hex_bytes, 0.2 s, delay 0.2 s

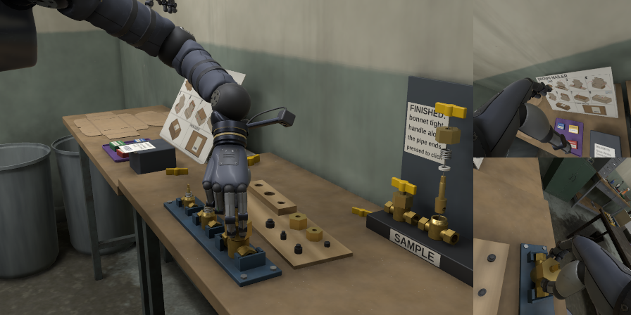R -7 376 812, 1 100 0, -8 0 -100, 36, tips 15 21 124, 24 72 125, 6 73 125, -10 41 58, -22 40 52. L -215 21 1492, 0 100 0, -48 0 -88, 96, tips 15 12 123, 21 -106 124, 4 -106 125, -13 -107 122, -28 -104 102. Base. Camera 448, -1 30 95, 100 3 0

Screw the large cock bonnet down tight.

80080080080480ED22C718008008008008008008008008008008008007FC80C7F5800800800800800800000800800800800800800800800800800800800800800800800800800
